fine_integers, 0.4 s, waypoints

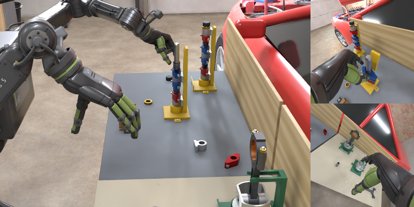R 399 -447 379, 0 0 -100, 100 0 0, 96, tips 15 -12 123, 21 106 124, 4 106 125, -13 107 122, -28 104 102. L 576 311 227, 43 -25 -87, -50 -87 1, 23, tips 15 -20 124, 15 -73 126, 7 -43 73, -10 -41 64, -22 -40 58. Base. Camera 491 -1196 816, 1 89 -46, 100 -2 -2
39857,-44674,37861,-22187,-22186,14,9600,1493,-1202,12307,2112,10564,12424,394,10632,12533,-1255,10667,12163,-2815,10435,10223,57641,31141,22705,28103,-7527,7454,2268,1489,-2034,12436,1513,-7302,12582,651,-4302,7317,-970,-4066,6441,-2170,-3974,5809,0,0,0

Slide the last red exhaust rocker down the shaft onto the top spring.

39749,-44658,37913,-22200,-22198,5,9600,1492,-1200,12307,2113,10562,12425,393,10631,12533,-1256,10666,12164,-2816,10434,10224,51668,33370,31664,28104,-7519,7428,2243,1463,-2035,12436,1509,-7280,12582,651,-4385,7464,-970,-4066,6641,-2080,-3869,5987,-5,11,1
